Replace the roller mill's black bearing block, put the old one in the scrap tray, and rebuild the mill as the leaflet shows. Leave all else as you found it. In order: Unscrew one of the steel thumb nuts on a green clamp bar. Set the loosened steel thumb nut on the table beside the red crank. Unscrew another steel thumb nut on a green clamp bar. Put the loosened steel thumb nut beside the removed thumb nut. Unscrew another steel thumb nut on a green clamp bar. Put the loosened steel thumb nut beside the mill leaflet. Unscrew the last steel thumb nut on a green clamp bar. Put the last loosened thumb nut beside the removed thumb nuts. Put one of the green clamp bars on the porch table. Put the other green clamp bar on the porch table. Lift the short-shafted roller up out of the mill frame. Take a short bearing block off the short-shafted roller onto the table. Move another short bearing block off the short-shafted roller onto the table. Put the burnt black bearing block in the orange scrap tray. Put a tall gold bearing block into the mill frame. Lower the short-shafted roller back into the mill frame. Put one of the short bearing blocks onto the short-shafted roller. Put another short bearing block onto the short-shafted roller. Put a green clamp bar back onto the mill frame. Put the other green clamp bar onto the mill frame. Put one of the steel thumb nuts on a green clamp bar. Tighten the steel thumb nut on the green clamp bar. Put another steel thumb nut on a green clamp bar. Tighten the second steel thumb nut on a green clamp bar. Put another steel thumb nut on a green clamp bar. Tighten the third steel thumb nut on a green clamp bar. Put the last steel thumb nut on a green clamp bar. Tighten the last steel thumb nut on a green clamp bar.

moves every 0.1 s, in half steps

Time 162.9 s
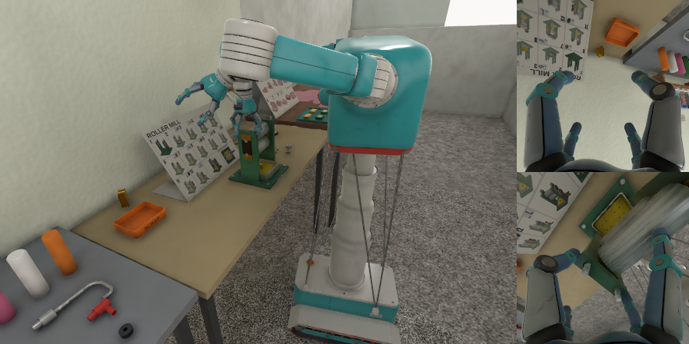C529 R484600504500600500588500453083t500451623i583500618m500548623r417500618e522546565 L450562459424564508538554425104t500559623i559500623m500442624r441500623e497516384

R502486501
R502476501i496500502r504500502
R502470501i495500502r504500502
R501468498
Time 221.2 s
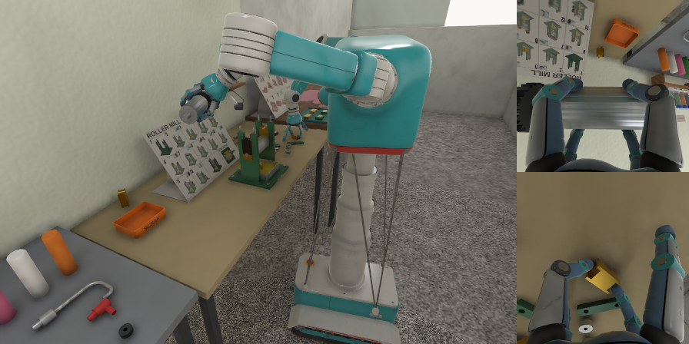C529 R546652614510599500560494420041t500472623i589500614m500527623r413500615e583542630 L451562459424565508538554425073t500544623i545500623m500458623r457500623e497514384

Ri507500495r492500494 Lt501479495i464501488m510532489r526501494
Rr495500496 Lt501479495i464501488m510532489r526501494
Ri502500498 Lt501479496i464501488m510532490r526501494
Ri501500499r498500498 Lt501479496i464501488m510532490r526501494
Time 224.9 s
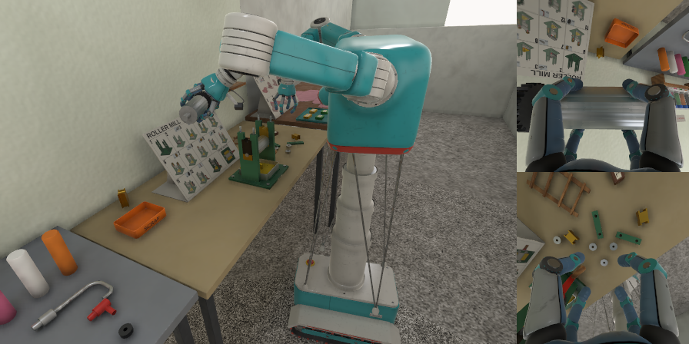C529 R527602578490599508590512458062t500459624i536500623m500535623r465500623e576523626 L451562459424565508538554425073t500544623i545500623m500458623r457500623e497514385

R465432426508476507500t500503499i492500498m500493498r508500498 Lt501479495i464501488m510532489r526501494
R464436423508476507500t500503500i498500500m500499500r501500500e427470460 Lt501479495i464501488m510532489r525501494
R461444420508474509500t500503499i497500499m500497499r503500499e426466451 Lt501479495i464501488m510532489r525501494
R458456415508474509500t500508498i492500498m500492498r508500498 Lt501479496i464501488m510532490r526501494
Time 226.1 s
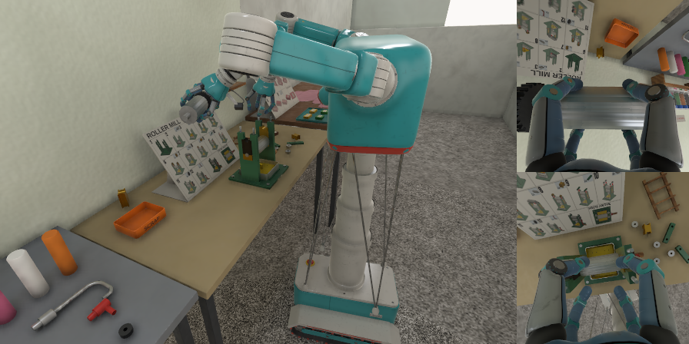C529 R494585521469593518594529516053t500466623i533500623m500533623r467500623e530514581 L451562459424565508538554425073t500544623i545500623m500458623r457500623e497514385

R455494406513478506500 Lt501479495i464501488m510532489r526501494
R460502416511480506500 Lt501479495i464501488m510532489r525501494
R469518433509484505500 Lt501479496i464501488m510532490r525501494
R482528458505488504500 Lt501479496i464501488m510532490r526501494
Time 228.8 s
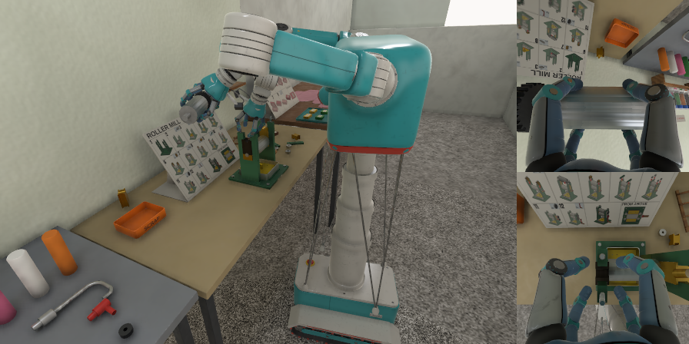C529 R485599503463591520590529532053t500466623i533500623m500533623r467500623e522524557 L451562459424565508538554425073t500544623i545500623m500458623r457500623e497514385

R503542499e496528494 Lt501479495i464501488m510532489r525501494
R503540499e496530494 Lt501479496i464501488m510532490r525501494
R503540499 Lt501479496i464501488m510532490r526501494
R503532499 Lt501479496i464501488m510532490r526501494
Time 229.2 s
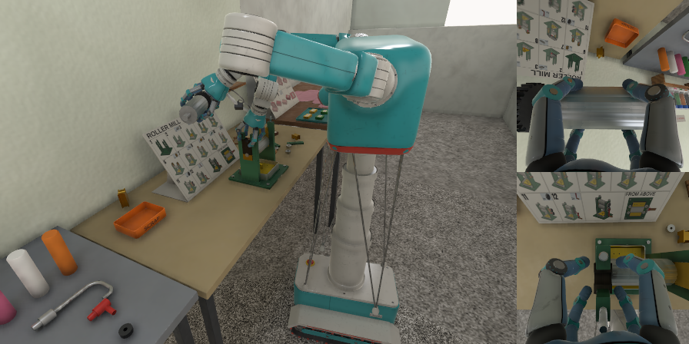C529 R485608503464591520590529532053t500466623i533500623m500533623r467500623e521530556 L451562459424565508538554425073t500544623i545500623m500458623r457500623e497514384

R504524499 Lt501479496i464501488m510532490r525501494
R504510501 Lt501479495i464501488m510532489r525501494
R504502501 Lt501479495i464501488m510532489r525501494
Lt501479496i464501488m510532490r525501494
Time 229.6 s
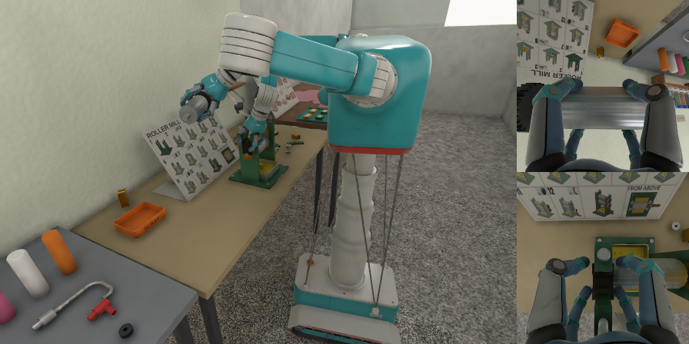C529 R485612503464591520590529532053t500466623i533500623m500533623r467500623e521532555 L451562459424565508538554425073t500544623i545500623m500458623r457500623e497514384

Rt500505500i495500500m500495500r504500500 Lt501479496i464501488m510532490r526501494
Rt500512500i488500500m500487500r512500500 Lt501479496i464501488m510532490r526501494
R503498499t500513500i488500500 Lt501479496i464501488m510532490r525501494
Rt500503499i496500499m500495499r504500499 Lt501479496i464501488m510532490r525501494
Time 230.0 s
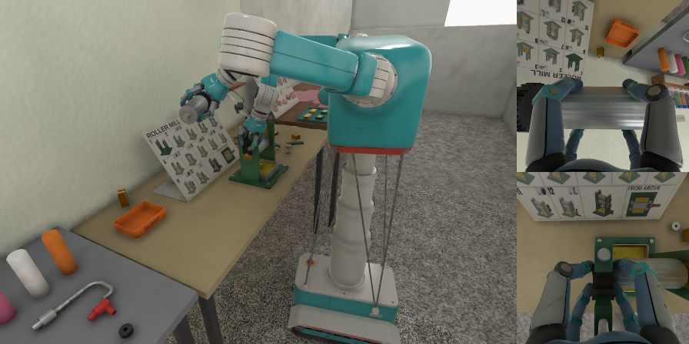C529 R485612503464591520590529532036t500476624i526500624m500525624r475500624e521532555 L451562459424565508538554425073t500544623i545500623m500458623r457500623e497514384

Rt500508496i487500494m500487494r512500495 Lt501479495i464501488m510532489r525501494
Rt500516491i476500487m500476487r522500488 Lt501479495i464501488m510532489r525501494
Rt500521489i471500483m500471483r528500484 Lt501479496i464501488m510532490r525501494
Ri472500485r527500485 Lt501479496i464501488m510532490r525501494
Ri473500485r526500486 Lt501479496i464501488m510532490r526501494
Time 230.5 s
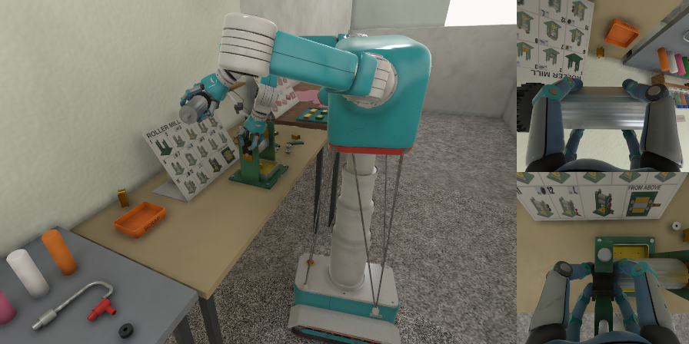C529 R485613503464591520590529532032t500477622i523500622m500523622r477500622e521533555 L451562459424565508538554425073t500544623i545500623m500458623r457500623e497514384

Lt501479496i464501488m510532490r526501494
Rt500518491 Lt501479496i464501488m510532490r525501494
Lt501479496i464501488m510532490r525501494
Lt501479495i464501488m510532489r525501494
Lt501479495i464501488m510532489r525501494
R504494499 Lt501479496i464501488m510532490r525501494
Lt501479496i464501488m510532490r525501494
Lt501479496i464501488m510532490r525501494
Lt501479496i464501488m510532490r525501494
Lt501479496i464501488m510532490r525501494
R504490499 Lt501479496i464501488m510532490r525501494
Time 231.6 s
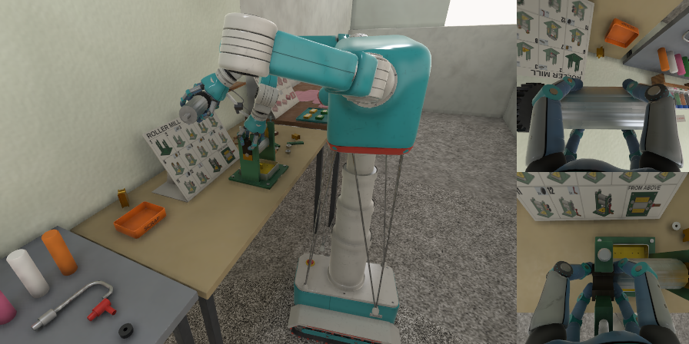C529 R485613503464591520590529532032t500477622i523500622m500523622r477500622e521532555 L451562459424565508538554425073t500544623i545500623m500458623r457500623e497514384

R504482499 Lt501479496i464501488m510532490r525501494
R504476499 Lt501479496i464501488m510532490r525501494
R504470499 Lt501479495i464501488m510532489r525501494
R504462499 Lt501479495i464501488m510532489r525501494
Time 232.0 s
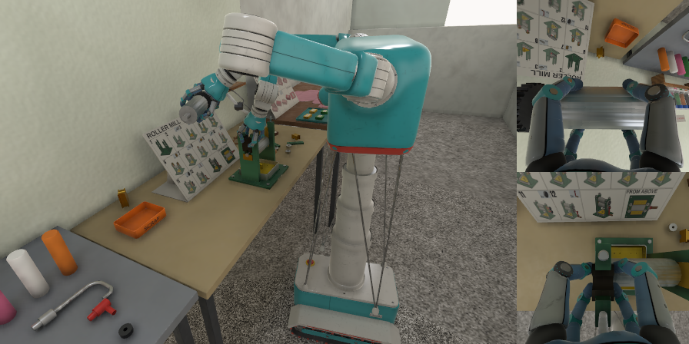C529 R485610503464591520590529532032t500477622i523500622m500523622r477500622e521530556 L451562459424565508538554425073t500544623i545500623m500458623r457500623e497514384

R504448499 Lt501479496i464501488m510532490r525501494
R506440500 Lt501479496i464501488m510532490r525501494
R506438500 Lt501479496i464501488m510532490r525501494
R506442500 Lt501479496i464501488m510532490r525501494
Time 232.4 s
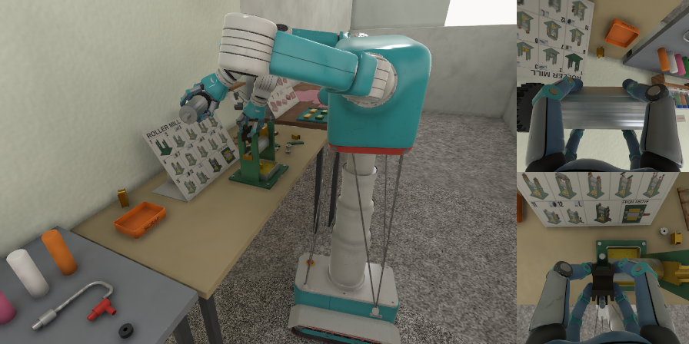C529 R485598503464591520590529532032t500477622i523500622m500523622r477500622e522524558 L451562459424565508538554425073t500544623i545500623m500458623r457500623e497514384

R505440497 Lt501479496i464501488m510532490r525501494
R505440497 Lt501479496i464501488m510532490r525501494
R506440500 Lt501479496i464501488m510532490r525501494
R504450501 Li464501488m510532490r525501494
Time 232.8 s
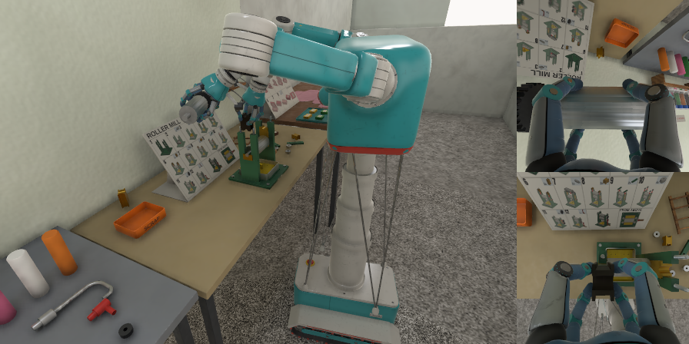C529 R485586503464591520590529532032t500477622i523500622m500523622r477500622e524517559 L451562459424565508538554425073t500544623i545500623m500458623r457500623e497514384

R504462499 Li464501488m510532490r525501494
R504476499 Li464501488m510532490r525501494
Li464501488m510532490r525501494
Li464501488m510532490r525501494
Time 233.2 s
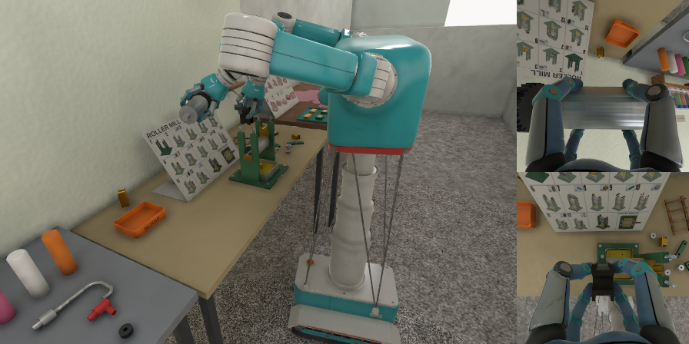C529 R485581503464591520590529532032t500477622i523500622m500523622r477500622e525514559 L451562459424565508538554425073t500544623i545500623m500458623r457500623e497514384

Li464501488m510532490r525501494
Li464501488m510532490r525501494
Li464501488m510532490r525501494
Li464501488m510532490r525501494
Li464501488m510532490r525501494
R504496499 Li464501488m510532490r525501494
Li464501488m510532490r525501494
Li464501488m510532490r525501494
R504496499 Li464501488m510532490r525501494
R502494501 Li464501488m510532490r525501494
R492488504 Li464501488m510532490r525501494
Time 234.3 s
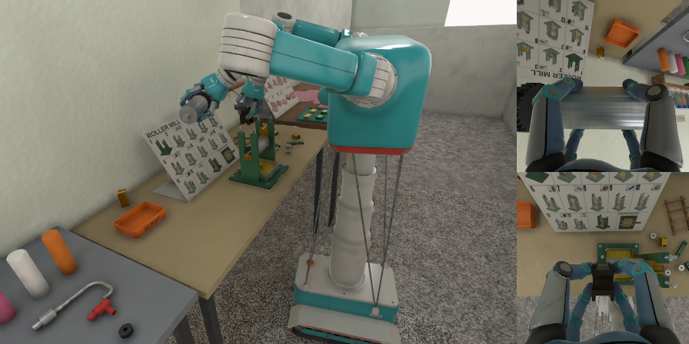C529 R485581503464591520590529532032t500477622i523500622m500523622r477500622e524514559 L451562459424565508538554425073t500544623i545500623m500458623r457500623e497514384

R480480508 Li464501488m510532490r525501494
R460478519 Li464501488m510532490r525501494
R441480527 Li464501488m510532490r525501494
R428486534 Li464501488m510532490r525501494
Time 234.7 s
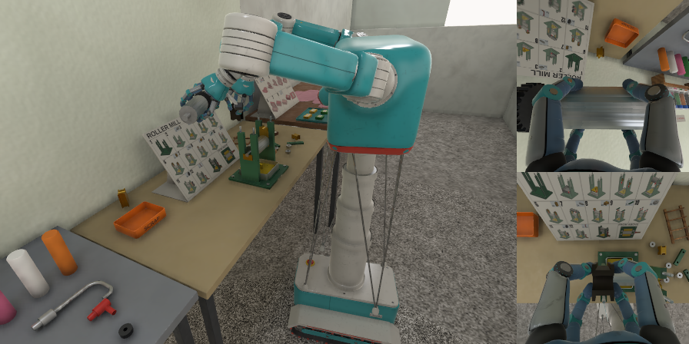C529 R474578508464591520590529532032t500477622i523500622m500523622r477500622e525515561 L451562459424565508538554425073t500544623i545500623m500458623r457500623e497514384

R426490533 Li464501488m510532490r525501494
R434494529 Li464501488m510532490r525501494
R448494523 Li464501488m510532490r525501494
R465494516 Li464501488m510532490r525501494
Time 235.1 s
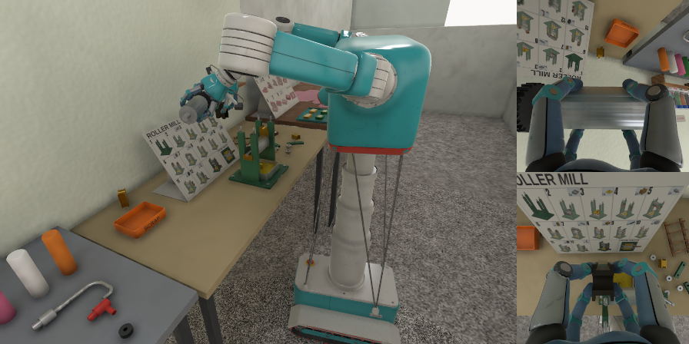C529 R460578515464591520590528532032t500477622i523500622m500523622r477500622e524518560 L451563459424565508538554425073t500544623i545500623m500458623r457500623e497514384

R480494510 Li464501488m510532490r525501494
R492494504 Li464501488m510532490r525501494
Li464501488m510532490r525501494
Li464501488m510532490r525501494
Li464501488m510532490r525501494
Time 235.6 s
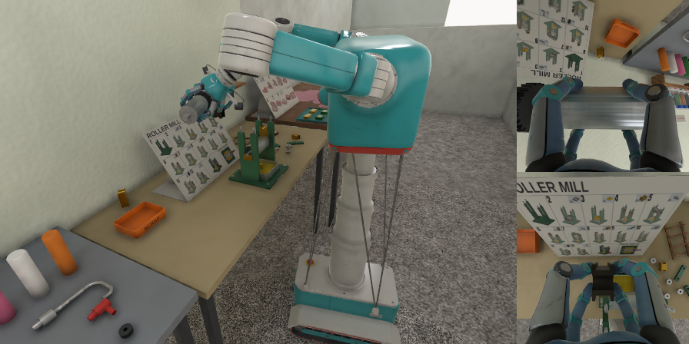C529 R458578516464591520590529532032t500477622i523500622m500523622r477500622e523519560 L451562459424565508538554425073t500544623i545500623m500458623r457500623e497514384

Li464501488m510532490r525501494
Li464501488m510532490r525501494
Li464501488m510532490r525501494 B500500502
Li464501488m510532490r525501494 B501500509
Li464501488m510532490r525501494 B502500521
R505494497 L505492497i464501488m510532490r525501494 B502500533
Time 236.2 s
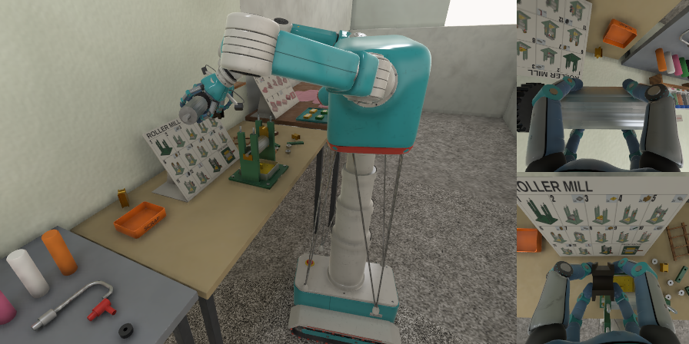C529 R456578513463591519589529534032t500477622i523500622m500523622r477500622e521519559 L451562457424565506540554426073t500544623i545500623m500458623r457500623e499514383

R506494496 Li464501488m510532490r525501494 B503502542
L508492496i464501488m510532490r525501494 B504503549
R503496499 Li464501488m510532490r525501494 B505505555
Li464501488m510532490r525501494 B506507561
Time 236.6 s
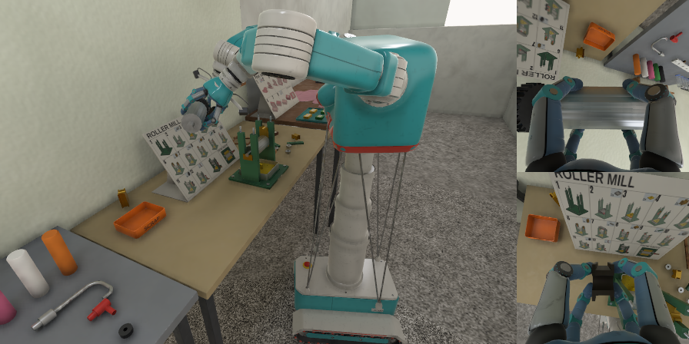C529 R453577494461591513583529547032t500477622i523500622m500523622r477500622e509519549 L456562438424565494551554433073t500544623i545500623m500458623r457500623e514514372

R503496497 L504492499i464501488m510532490r525501494 B506510566
L507492498i464501488m510532490r525501494 B506513565
Li464501488m510532490r525501494 B507516568
Li464501488m510532490r525501494 B508518572
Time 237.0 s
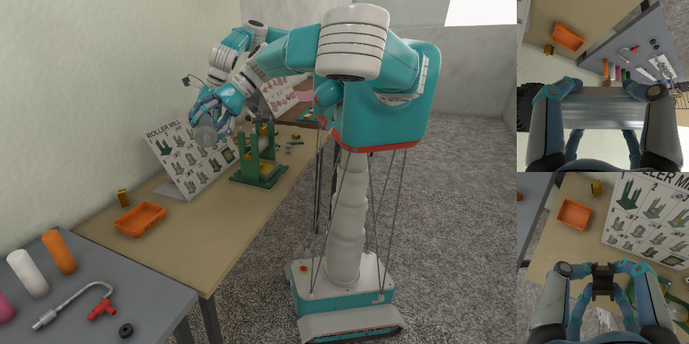C529 R451577470459591505573529562032t500477622i523500622m500523622r477500622e494519532 L465562415426564480563554444073t500544623i545500623m500458623r457500623e539514361

Li464501488m510532490r525501494 B509521568
Li464501488m510532490r525501494 B509524561
L503492503500500500500t501478495i464501487m510532489r525501494 B509527553
Lt501478495i464501487m510532489r525501494 B509530546
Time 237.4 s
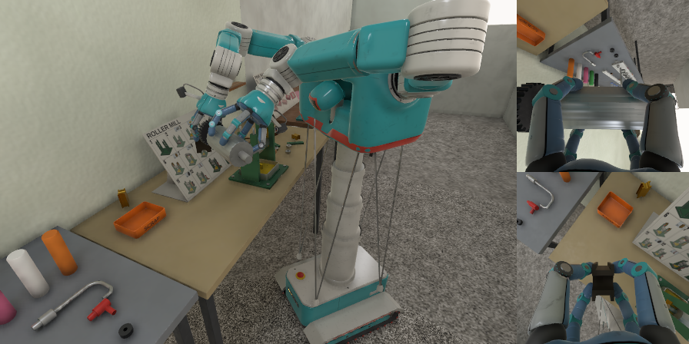C529 R456577435459591494552529580032t500477622i523500622m500523622r477500622e481519510 L485562386435565460576554464073t500544623i545500623m500458623r457500623e567514355

Li464501488m510532490r525501494 B508533541
Li464501488m510532490r525501494 B506535535
Li464501488m510532490r525501494 B505538526
Lt501479495i464501488m510532489r525501494 B504540515
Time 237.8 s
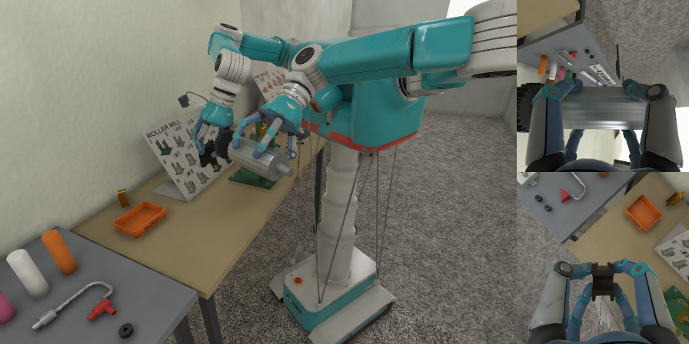C529 R462578416461591488539529588032t500477622i523500622m500523622r477500622e475519492 L498563372443565450581554476073t500544623i545500623m500458623r457500623e586514355

L502490507t501479495i464501488m510532489r525501494 B503542507
R503496505 Lt501479496i464501488m510532490r525501494 B501543499
Lt501479496i464501488m510532490r525501494 B499544492
R502494507 L504492508t501479496i464501488m510532490r525501494
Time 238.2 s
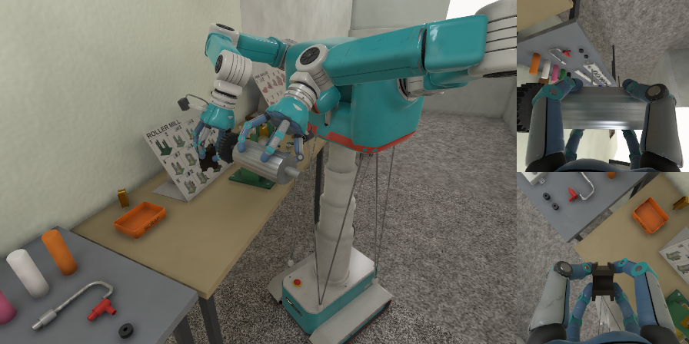C529 R463578410461591486535529589032t500477622i523500622m500523622r477500622e473519490 L501562368445565448582554480073t500544623i545500623m500458623r457500623e587514354

Li464501488m510532490r525501494
Lt501479495i464501488m510532489r525501494
Lt501479495i464501488m510532489r525501494
Li464501488m510532490r525501494
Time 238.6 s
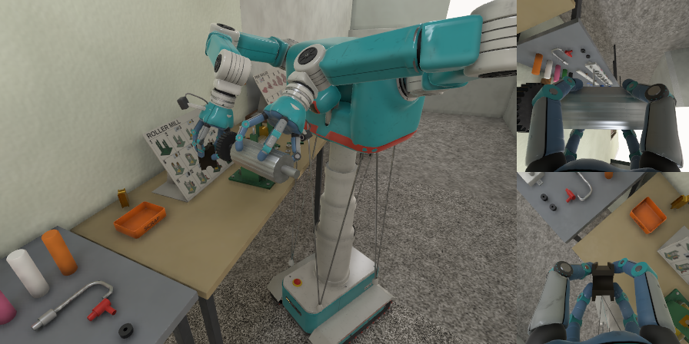C529 R462578412461591486536529589032t500477622i523500622m500523622r477500622e473519490 L500563369444565448582553479073t500544623i545500623m500458623r457500623e587514354

Lt501479496i464501488m510532490r525501494
Lt501479496i464501488m510532490r525501494
Lt501479496i464501488m510532490r525501494
L501492503t501479495i464501488m510532489r525501494
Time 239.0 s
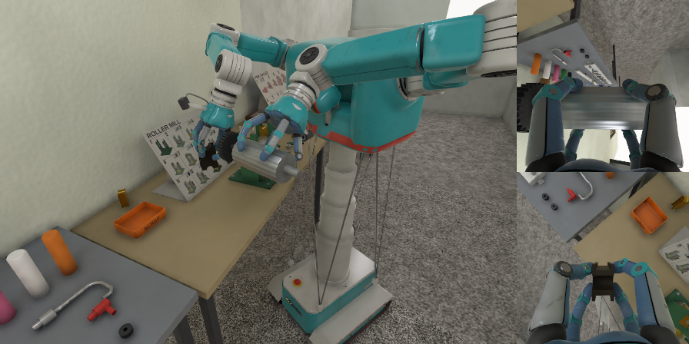C529 R463577412461591486536529589032t500477622i523500622m500523622r477500622e473519490 L501562369444565448582554479073t500544623i545500623m500458623r457500623e587514354

R501496504 L503492503500500500500t501479495i464501488m510532489r525501494 B500500500
R493504510 Lt501479496i464501488m510532490r525501494
R477514520 Lt501479496i464501488m510532490r525501494
R456526532 L510492503t501479496i464501488m510532490r525501494
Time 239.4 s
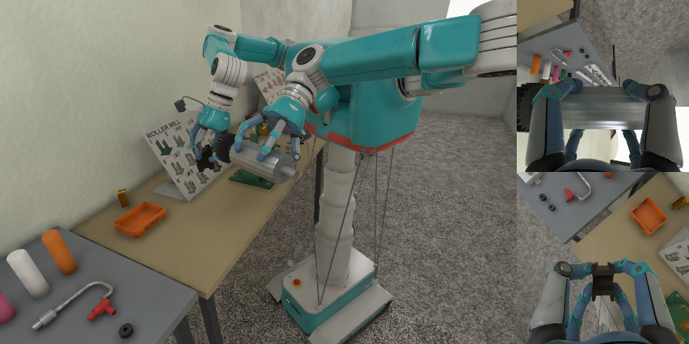C529 R459580413462591486536529589032t500477622i523500622m500523622r477500622e471520492 L500563368445565448582553479073t500544623i545500623m500458623r457500623e587514354

R440534544 Lt501479495i464501488m510532489r525501494
R424546553 L503490505t501479495i464501488m510532489r525501494
R417548555 Lt501479496i464501488m510532490r525501494
R419550556 L499494504t501479496i464501488m510532490r525501494
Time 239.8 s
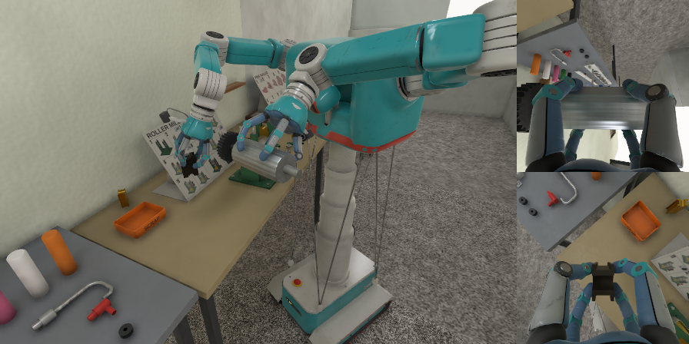C529 R444590423461591486536529589032t500477622i523500622m500523622r477500622e462525501 L500562369445565448582553479073t500544623i545500623m500458623r457500623e587513354

R423548555 Lt501479496i464501488m510532490r525501494
R426546554 Lt501479495i464501488m510532489r525501494
R421546554 Lt501479495i464501488m510532489r525501494
R420548552498500499500 Lt501479496i464501488m510532490r525501494
